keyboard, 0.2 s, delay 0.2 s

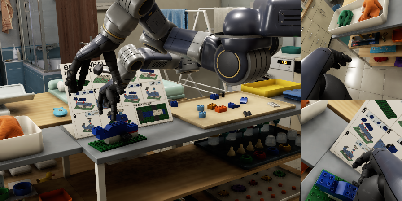R -163 372 1267, -9 99 -5, -57 -1 82, 52, tips 15 2 124, 15 94 125, 6 44 74, -10 40 66, -21 39 59. L -131 196 889, 0 100 0, 92 0 -39, 96, tips 15 12 123, 21 -106 124, 4 -106 125, -13 -107 122, -28 -104 102. Base. Camera 487, -1 25 97, 100 3 0

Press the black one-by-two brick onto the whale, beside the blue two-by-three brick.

R> d42 f1 w25 e2 x28 thumb 0 6 0 index 0 -7 0
